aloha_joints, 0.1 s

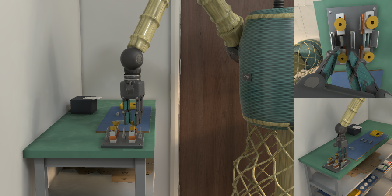R joints 137 -10 16 103 -5 -34 156, 714 -1 76, -1 1 -100, 73 -69 -1, 29. Torso joints 635. Camera 1219 1398 394, -37 -92 -16, -93 37 0
[2.399, -0.179, 0.278, 1.792, -0.088, -0.598, 2.726, 0.26, 0.635]

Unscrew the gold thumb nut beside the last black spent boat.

[2.403, -0.200, 0.261, 1.788, -0.046, -0.605, 2.796, 0.16, 0.635]
